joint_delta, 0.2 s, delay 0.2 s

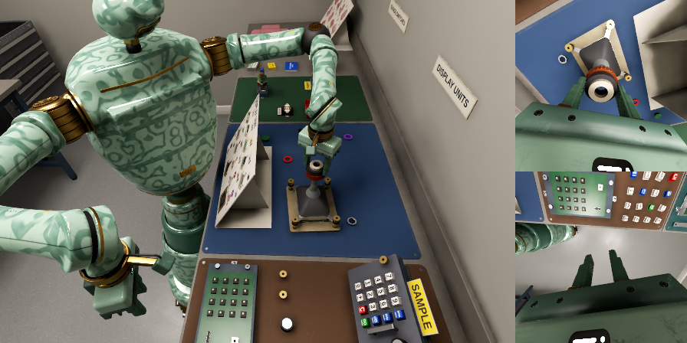R joints 108 47 -96 84 -120 117 116, 517 -299 312, 0 0 -100, 88 -47 0, 30. L joints 107 52 -111 104 123 -94 -1, 457 275 210, 0 0 -100, -98 -18 0, 53. Torso joints 418. Base. Camera 837 -256 848, -55 44 -71, 66 75 -5

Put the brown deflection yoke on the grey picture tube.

L472498499497468525494490 B500500500
